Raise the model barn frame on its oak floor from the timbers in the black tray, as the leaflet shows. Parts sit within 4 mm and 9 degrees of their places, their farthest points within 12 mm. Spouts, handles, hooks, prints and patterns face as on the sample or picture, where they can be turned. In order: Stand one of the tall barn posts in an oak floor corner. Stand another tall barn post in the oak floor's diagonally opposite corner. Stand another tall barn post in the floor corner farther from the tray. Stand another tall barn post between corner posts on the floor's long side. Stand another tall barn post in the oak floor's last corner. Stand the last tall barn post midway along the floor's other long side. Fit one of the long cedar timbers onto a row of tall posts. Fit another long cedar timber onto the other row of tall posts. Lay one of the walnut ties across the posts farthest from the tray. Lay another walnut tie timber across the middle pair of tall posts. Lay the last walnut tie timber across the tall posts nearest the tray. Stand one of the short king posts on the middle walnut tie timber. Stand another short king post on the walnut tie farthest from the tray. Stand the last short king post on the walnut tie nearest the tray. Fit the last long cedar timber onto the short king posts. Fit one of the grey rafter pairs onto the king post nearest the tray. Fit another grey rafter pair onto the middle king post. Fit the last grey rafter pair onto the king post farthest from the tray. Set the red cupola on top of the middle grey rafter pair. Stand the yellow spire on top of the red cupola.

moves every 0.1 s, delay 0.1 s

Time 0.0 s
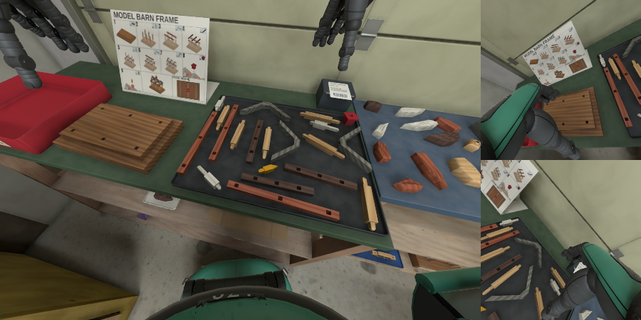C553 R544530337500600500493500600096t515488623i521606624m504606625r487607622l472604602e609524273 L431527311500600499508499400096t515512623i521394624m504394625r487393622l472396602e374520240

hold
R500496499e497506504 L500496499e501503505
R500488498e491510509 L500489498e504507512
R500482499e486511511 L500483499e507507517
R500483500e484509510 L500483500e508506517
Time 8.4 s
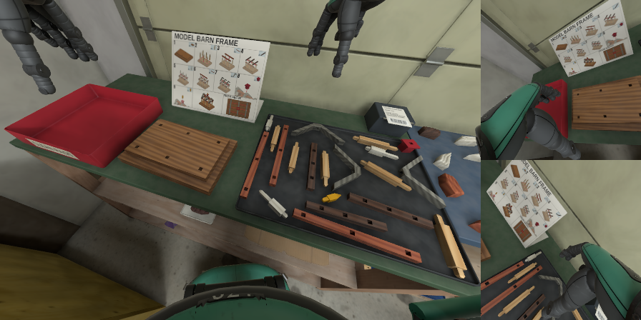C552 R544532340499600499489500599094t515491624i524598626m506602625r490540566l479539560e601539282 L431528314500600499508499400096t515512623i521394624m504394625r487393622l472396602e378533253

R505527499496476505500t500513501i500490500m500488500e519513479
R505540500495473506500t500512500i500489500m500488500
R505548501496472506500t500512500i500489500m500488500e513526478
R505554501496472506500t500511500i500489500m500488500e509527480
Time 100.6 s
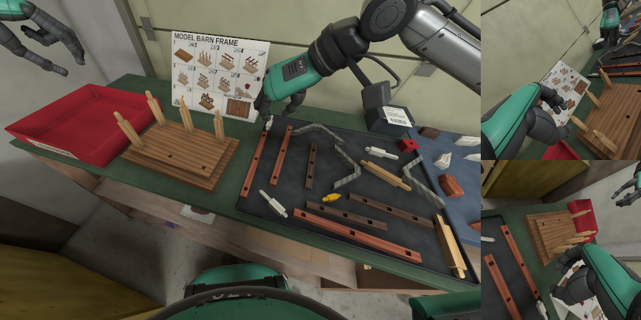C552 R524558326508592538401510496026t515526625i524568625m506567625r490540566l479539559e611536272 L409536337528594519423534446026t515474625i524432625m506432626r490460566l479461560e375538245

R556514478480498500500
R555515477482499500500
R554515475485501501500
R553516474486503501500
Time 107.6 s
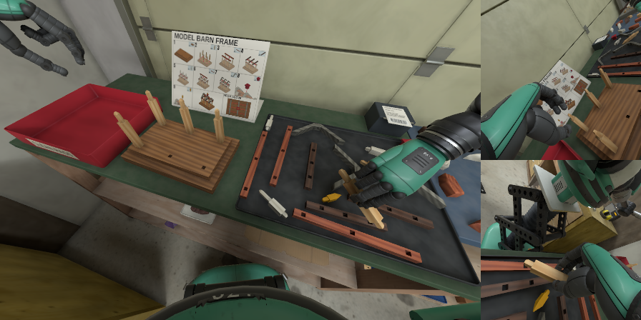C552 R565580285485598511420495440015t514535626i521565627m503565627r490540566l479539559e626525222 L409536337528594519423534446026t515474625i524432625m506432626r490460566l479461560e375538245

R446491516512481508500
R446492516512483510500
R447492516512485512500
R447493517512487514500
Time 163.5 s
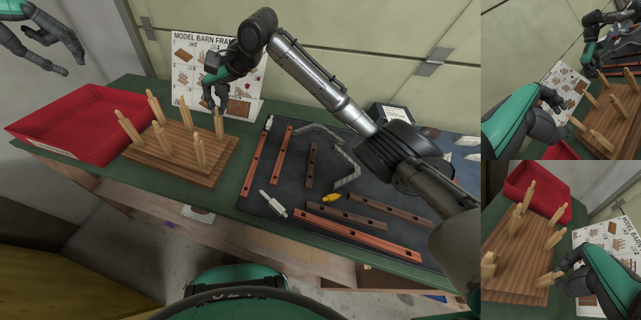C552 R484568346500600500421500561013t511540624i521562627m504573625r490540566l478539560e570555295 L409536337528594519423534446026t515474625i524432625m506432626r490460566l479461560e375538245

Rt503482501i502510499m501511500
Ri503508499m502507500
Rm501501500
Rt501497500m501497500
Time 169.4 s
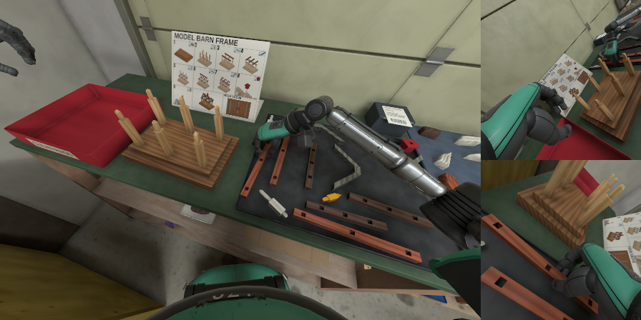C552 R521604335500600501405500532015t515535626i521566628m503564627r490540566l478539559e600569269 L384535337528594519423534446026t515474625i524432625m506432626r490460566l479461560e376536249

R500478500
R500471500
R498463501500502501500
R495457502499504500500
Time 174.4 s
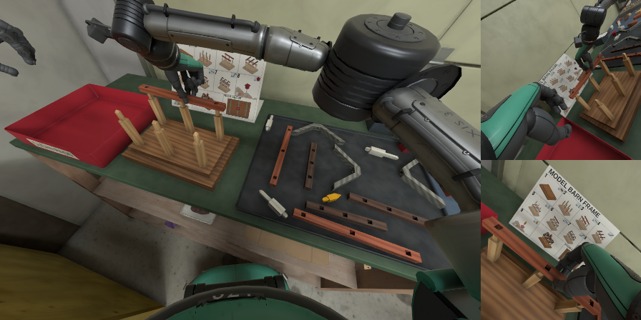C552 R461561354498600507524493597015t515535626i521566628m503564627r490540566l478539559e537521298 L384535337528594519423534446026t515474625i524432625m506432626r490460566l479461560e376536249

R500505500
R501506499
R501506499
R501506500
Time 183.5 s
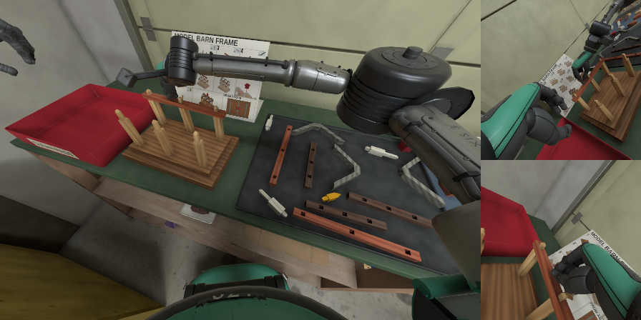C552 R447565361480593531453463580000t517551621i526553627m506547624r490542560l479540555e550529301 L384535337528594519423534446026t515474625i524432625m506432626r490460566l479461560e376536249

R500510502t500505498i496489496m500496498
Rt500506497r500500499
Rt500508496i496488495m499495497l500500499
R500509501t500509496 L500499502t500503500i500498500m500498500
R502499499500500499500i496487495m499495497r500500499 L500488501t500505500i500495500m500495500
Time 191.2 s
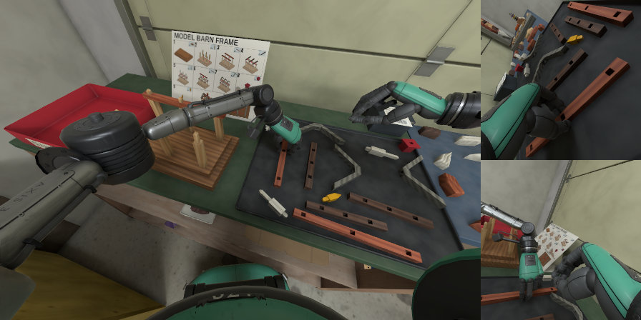C552 R569559327442577524453443568000t516541622i524549625m506547624r490543557l478542551e623553219 L537605338507598518407500537014t516466626i521436627m504437627r490460566l479461560e448548290

Rm500502501r500499502l500499502
Rt500503499i499497499m500498499r500499504l501498503
Rt502515494i497492496m500493495r500499503
Rt503525489i496487494m499488493r499500500l501500500 L500494499
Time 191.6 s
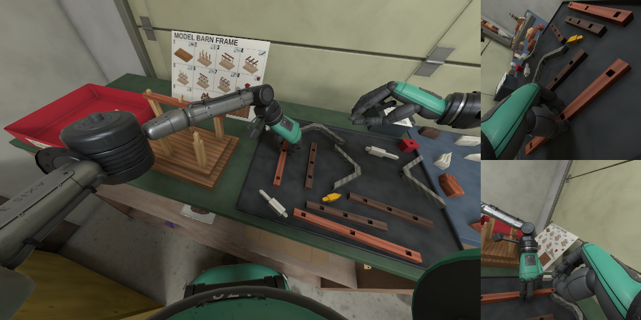C552 R569559327442577524453443568000t515538622i524549625m505548624r490542559l478540553e623553219 L537604338507598518407500537014t515465626i521435627m503436628r490460566l479461560e448548290

Rt503519492i497491496m500491495r500501497l500501498 L500487499
Rt501508497i498495498m499496499 L500477500
Rt500499500i498500500m500501501l500501498 L499471500e495484502
Rt500493501i500501500m502505502r500501498l500501498 L496463500500498500500e490479503
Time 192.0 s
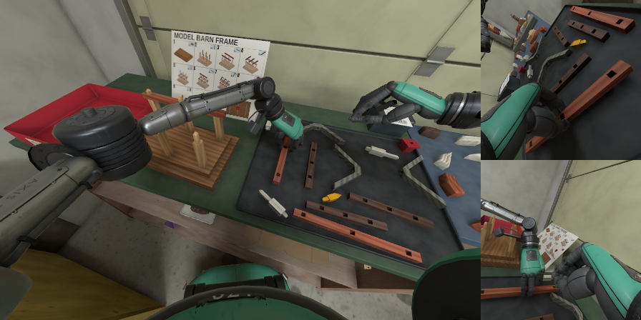C552 R569559327442577524453443568000t515542621i523548625m504545623r490543557l478541552e623553219 L537598338507598518407500537014t514465626i521435627m503435628r490460566l479461560e447546290

Rr499500500l501500500 L492457499500496500500e485478503
Rt499496501r500499502l501499502 L488452498500494500500e480476502
Rt500503500i500498500m500499500r500499504l501499504 L484447497500492499500e476473501
Rt501515495i498493497m499493496 L478447497500490499500e472473499
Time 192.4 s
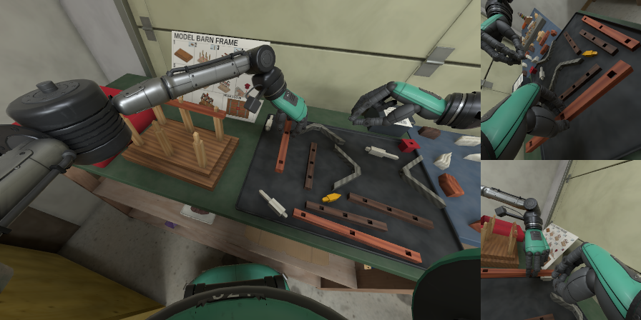C552 R569560327442577524453443568000t515536622i524549625m506549624r490542557l479541552e623553219 L534581338506598519405500531014t514465626i521435627m503435628r490460566l479461560e442537291

Rt503524489i496488494m499488493r500500501l500500501 L473449496500488500500e468474496
Rt502519492i497490495m499491494r500501497l500501498 L467453495500485500500e463474493
Rt501508497i499495498m500496498r500501497 L461459494500482500500e458476489
Rt500498501i500499500m499501501 L454468494499479500500e454478484
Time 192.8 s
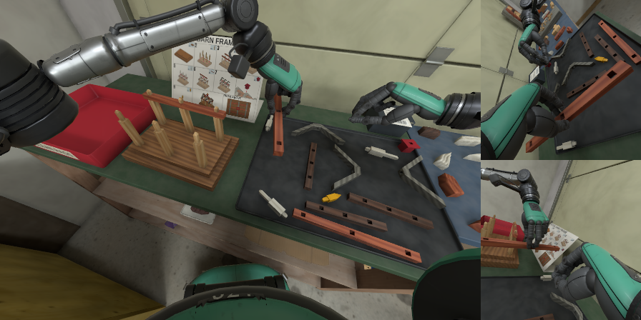C552 R569560327442577524453443568000t516542621i524547624m507546623r490543558l478541553e623553219 L522561336503598521401500512014t514465626i521435627m503435628r490460566l479461560e428526290

Rt499494502i499502501m498504502r500501498l500501498 L450475493499477500500e452481479
Rr500500499l501500500 L447481493499475500500e452485475
Rm500502501r500499501l501499501 L446485493500474500500e455486472
Rt500503499i499498499m500498499r500498503l501498503 L444489493500474500500
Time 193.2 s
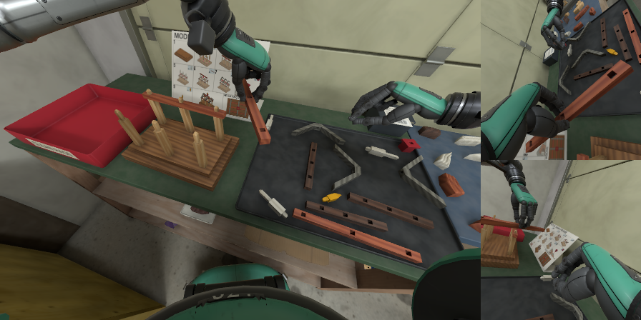C552 R569559327442577524453443568000t515537623i524550625m505549625r490543556l478542551e623553219 L501551334496598520402501479014t514465626i521435627m503435628r490460566l479461560e409518282

Rt502515494i498492496m500492496 L444492493500474500500
Rt503524489i496488494m499488493r500500501l500500501 L444494493499474500500
Rt503519492i497491496m500491495r500501498l500501498 L444497493499473500500e469497467
Rt501508497i499495498m499497498 L443500493499473500500e471500466
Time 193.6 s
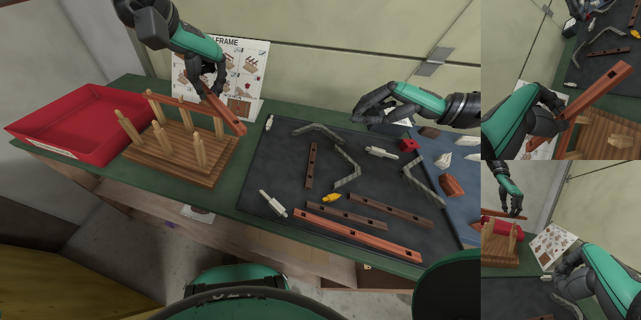C552 R569559327442577524453443568000t516542621i522548624m507546623r490542559l479540553e623553219 L478548331490598517417501445014t514465626i521435627m503435628r490460566l479461560e392515269

Rt500499500i501499499m499501500r500501497 L444503493500474500500e474503466
Rt500493501i501501500m502504502l500501498 L444509494500474500500e477506467
Rr499500500l500501500 L447514494499475500500
Rt499496501r500499502l500500502 L458515495499480500500
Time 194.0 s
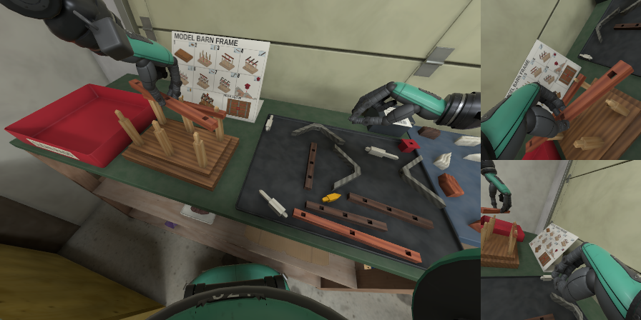C552 R569560327442577524453443567000t516539621i524549625m505548624r490543556l478542551e623553219 L455551328485598513443502418014t514465626i521435627m503435628r490460566l479461560e381517255

Rt500503500i499498500m500499500r500499503l501499503 L471516496499486501500
Rt501515495i497493497m499493496 L485509499500493501500
Rt503524490i496488494m499489493
Rt502519492i497490495m499491494r500501498l500501498
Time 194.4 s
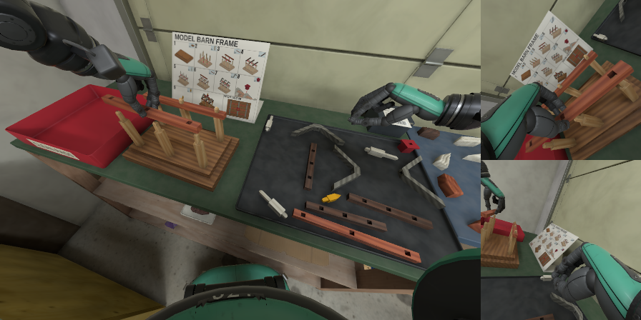C552 R569560327442577524453443568000t515541621i523548624m505547624r490542559l479541553e623553219 L444556327483598509458501409014t514465626i521435627m503435628r490460566l479461560e376520247

Rt501508497i499495498m500496498
Rt500498500i499499500m499501500r500501497
Rt499494502i500502501m498503502r499501498l500501498
Rr499500500l500499500 L500501500
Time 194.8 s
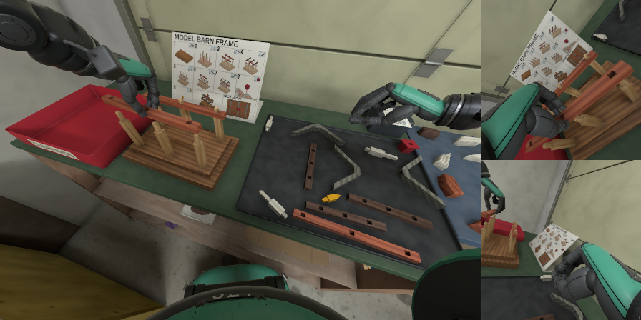C552 R569560327442577524453443568000t516541621i524549625m506547623r490543556l478542551e623553219 L444556327483598509457501410014t514465626i521435627m503435628r490460566l479461560e376521247

Rm500502501r500499502l501499502 L500503500500498499500
Rt501505498i499497498m500498498r500499504l501498503 L499505500501497498500
Rt502517493i497491496m499492495r500499502 L499506500501497498500
Rt503524489i496488494m499489493r499500500l500501500 L499505500501497498500
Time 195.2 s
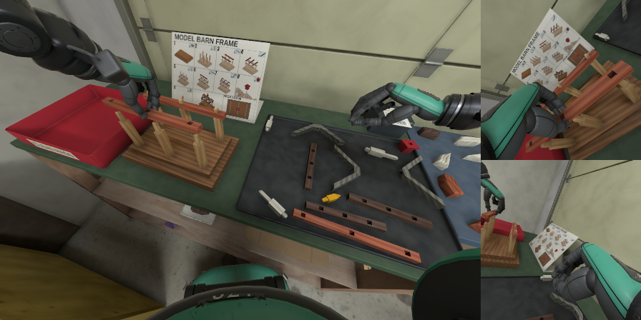C552 R569560327442577524453443568000t516539622i523548624m505548624r490542559l479540553e623553219 L444558327484598510460502408014t514465626i521435627m503435628r490460566l479461560e376521247

Rt502516493i497491496m500492496r500501497l500501498 L499504500
Rt501506498i499495498m501498499 L499503500500498498500
Rt500496501i501499500m500502502l500501498 L499503501
Rt499493502i501501501m501504503r500501498 L499503501500500498500
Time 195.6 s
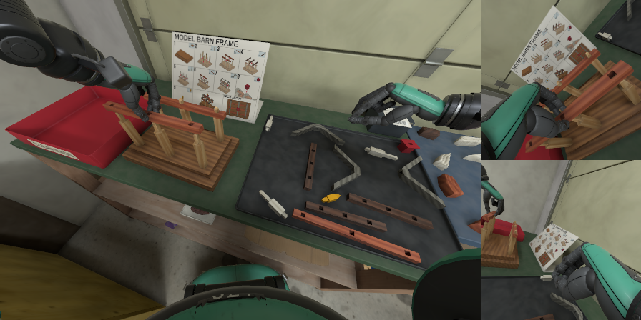C552 R569560327442577524453443568000t516542621i523549625m505545623r490543557l478541552e623553219 L444559327486599509463504407014t514465626i521435627m503435628r490460566l479461560e376522246

Rt499494501r500500501l500500501
Rt499496501m500502501r500499502l501499502 L500501499499500499500
Rt500505498i499496498m500498498r500498504l501498503 L502500499
Rt502517494i497491496m499492495r500499502l501499502 L503500499500500499500
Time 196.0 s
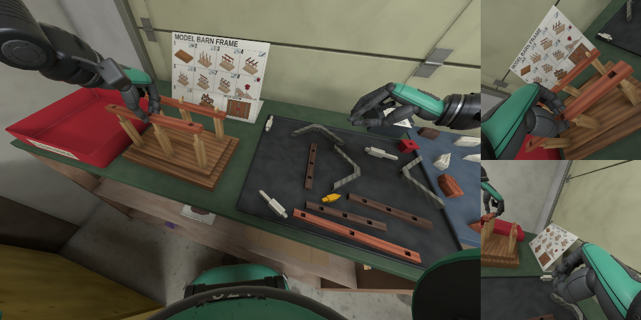C552 R569560327442577524453443568000t515536622i524550626m505549625r490542558l478541552e623553219 L444560327488599509463503407014t514465626i521435627m503435628r490460566l479461560e375523246

Rt503524490i496488494m499489493r500501500l501500500 L503499499
Rt502517493i497492496m500492495r500501497l500501498 L502499499500500500500
Rt501506498i499496498m501498498 L502501499500500501500
Rt500497501i501500500m499502501r500501498l500501498 L501502499501500502500
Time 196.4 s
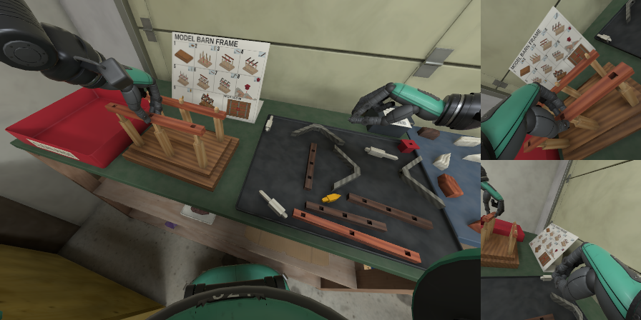C552 R569560327442577524453443568000t516542621i523548625m507546623r490542558l479541552e623553219 L445560327488599509463504407014t514465626i521435627m503435628r490460566l479461560e375523246

Rt500493502i501501501m499503502r500501498 L500502499501500503500
Rt500494501r500500501l500500501 L500502500
Rr500499502l500499502 L501503500501500502500
Rt500505498i499496498m500497498r500499503l501499503 L501504500501500502500
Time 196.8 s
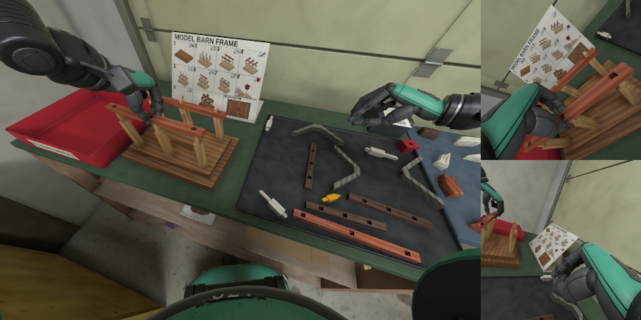C552 R569560327442577524453443568000t516537622i524550626m506549625r490543557l478542551e623553219 L445561327485598510463504407014t514465626i521435627m503435628r490460566l479461560e376523247

Rt502517494i497491496m499492495l501499502 L501503499
Rt503524490i496488494m499489493r499500500l501500500 L500503500500500501500
Rt502517493i498492496m500493495r499501497l500501498
Rt501506498i499496498m500498499
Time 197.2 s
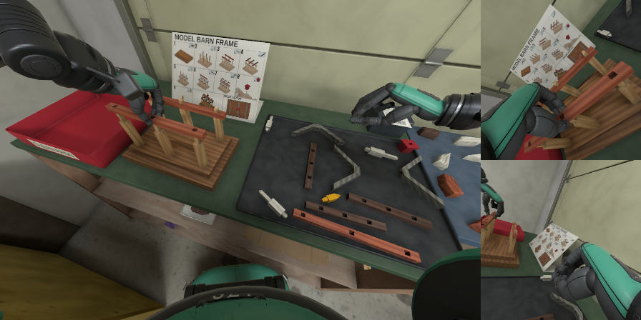C551 R569560327442577524453443568000t515542621i522548625m506546623r490542559l479541553e623553220 L445562327483598511462504407014t514465626i521435627m503435628r490460566l479461560e376523247

Rt500497501i501500500m499502501l500501498
Rt499493502i500502501m500504502r500501498
Rr500500501l500500501
Rm500502501r500499502l501499502 L500501500500500500500
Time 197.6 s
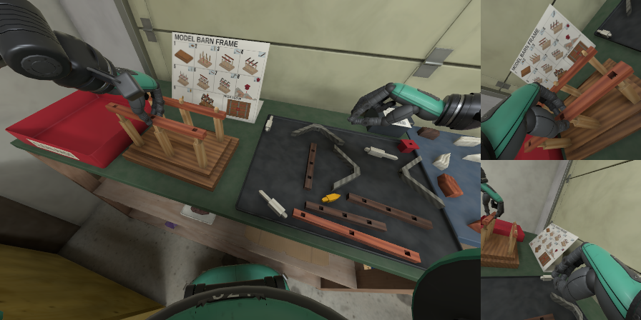C551 R569560327442577524453443568000t516539622i524550625m505548624r490543556l478542551e623553220 L445562327483598511462504407014t514464626i521435627m503435628r490460566l479461560e376523247

Rt500505498i499496498m500497498r500498504l501499503 L500499499501500501500
Rt502517494i497491496m499491496r500499502
Rt503524489i496488494m499488493r500501500l501500500 L500499500
Rt502517493i498492496m500492496r500501497l500501498 L499499500
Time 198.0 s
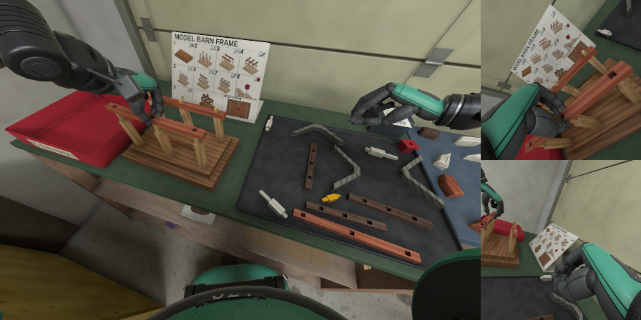C552 R569560327442577524453443568000t515541621i523548624m505546623r490542559l479541554e623553219 L445562327482598512462504407014t514464626i521435627m503435628r490460566l479461560e376523247

Rt501506497i499496498m500498498 L497499501
Rt500497501i501500500m499502501r500501498l500500498 L496499501
Rt499494502i500502501m499504502r500501498l500501498 L497499501
Rr500500501l501500500 L498500501500500499500
